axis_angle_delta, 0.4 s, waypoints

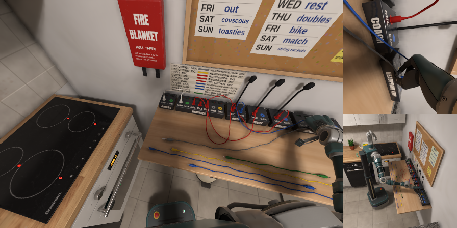R 384 -789 979, 7 -71 -70, 99 -5 15, 1, tips 16 35 124, 16 59 126, 6 43 70, -10 41 62, -21 40 56. Base. Head -7 52. Camera 126 -16 1537, 62 -7 -78, -12 -99 0

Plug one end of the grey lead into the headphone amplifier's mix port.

position: -2.5 0.9 3.0; rotation: -0.88 -0.48 -0.03 0.4; gripper: 0.0; thumb: 0.0 0.7 -0.2; index: 0.2 -0.9 -0.3; middle: 0.0 0.0 -0.5; ring: 0.0 0.1 -0.4; little: 0.0 0.2 -0.4
